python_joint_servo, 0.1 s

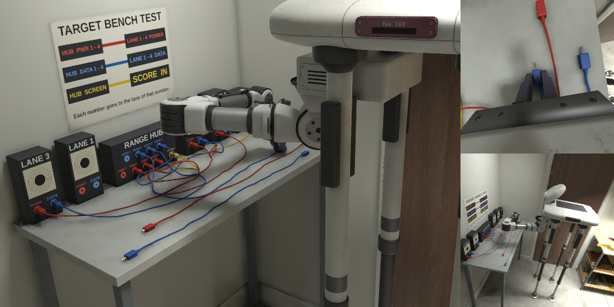R joints -28 92 95 124 -86 -58 -6, 575 -319 865, 0 -44 -90, -100 0 0, 20. Torso joints 609. Base. Camera -333 999 1450, 61 -71 -35, -77 -63 -7
arm.servo_j([-0.493, 1.608, 1.659, 2.158, -1.504, -1.020, -0.109])
arm.gripper.move(0.020)
torso.move(0.609)
base.move(0.000, 0.000, 0.000)

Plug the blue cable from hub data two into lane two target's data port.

arm.servo_j([-0.492, 1.608, 1.663, 2.161, -1.494, -1.018, -0.116])
arm.gripper.move(0.000)
